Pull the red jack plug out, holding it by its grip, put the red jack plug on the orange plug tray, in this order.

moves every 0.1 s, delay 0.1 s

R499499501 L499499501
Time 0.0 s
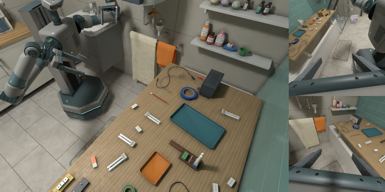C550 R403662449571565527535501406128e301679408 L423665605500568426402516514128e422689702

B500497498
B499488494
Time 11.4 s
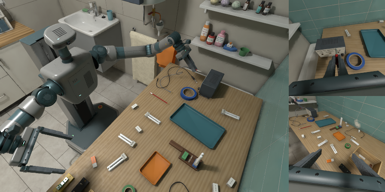C550 R423662311576565506507501400128e314679299 L590678464562568461446500416012e514692542

L487432471497498494500
L488432473497497494500
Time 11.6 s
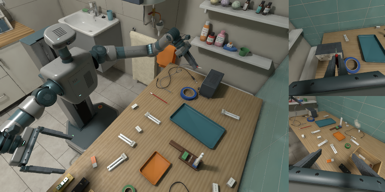C550 R423662311576565506507501400128e314679299 L588667460565565460447501415012e517687536

L489431474497497494500
L490431475497497494500
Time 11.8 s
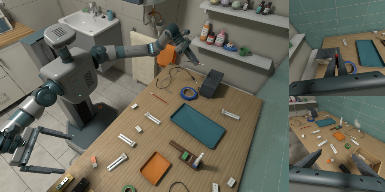C550 R423662311576565506507501400128e314679299 L586656455568562460449501414012e520681530

L491430476496498494500e509456468
L491430477496498494500e505452474
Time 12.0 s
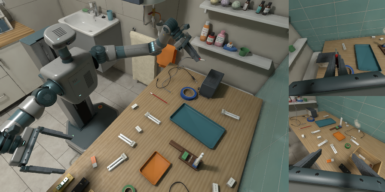C550 R423662311576565506507501400128e314679299 L585645451570559460450501413012e521674524

L492429478496498494500
L492429479497497494500
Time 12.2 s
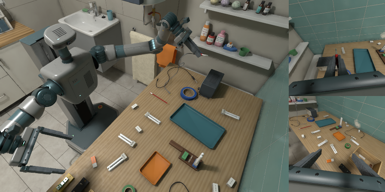C550 R423662311576565506507501400128e313679299 L583633447572556460451501413012e522665520

L492428479497497494500
L492429480497497494500e494446476
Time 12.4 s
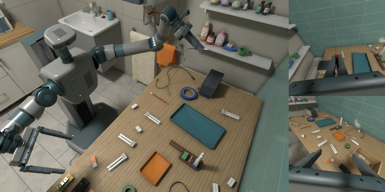C550 R423662311576565506507501400128e313678300 L582622443575553460452501412012e522657515

L492429481497498494500e491445477
L493428483496498494500
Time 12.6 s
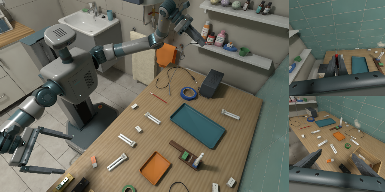C550 R423662311576565506507501400128e313679299 L581610440577551461454501411012e520647511

L493428482496498494500
L494428482496497494500
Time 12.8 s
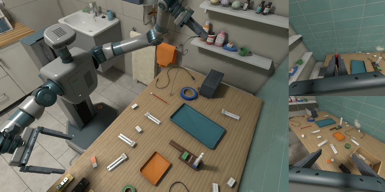C550 R423662311576565506507501400128e314679299 L580598437578548460455500411012e518639506

L494428482497497493500
L493430483497497493500
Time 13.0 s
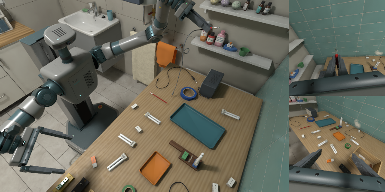C550 R423662311576565506507501400128e314679299 L579587433580545461456500410012e515630501

L493435485497497494500
L494445488497498495500
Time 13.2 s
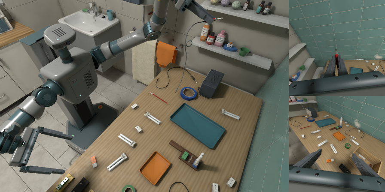C550 R423662311576565506507501400128e314679299 L578575430582541461457500409012e511622496

L496459491498498496500
L498473495
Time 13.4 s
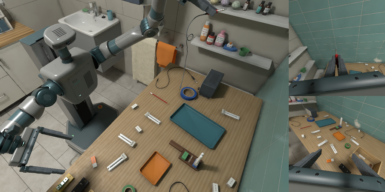C550 R422662311576565506507501400128e314679299 L577568428584539462458500409012e507616492

L499485499499499498500
hold
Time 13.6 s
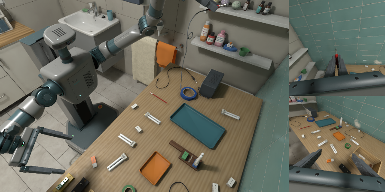C550 R423662311576565506507501400128e313679299 L577565427584538462459500409012e505613491

hold
hold
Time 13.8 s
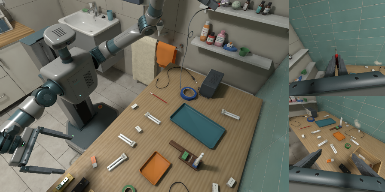C550 R423662311576565506507501400128e313679299 L577564427585537462459500409012e505613491

hold
hold
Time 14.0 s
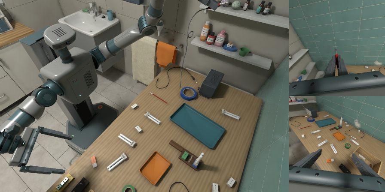C550 R423662311576565506507501400128e314679299 L577564427585537462459500409012e505613491

hold
L500500502
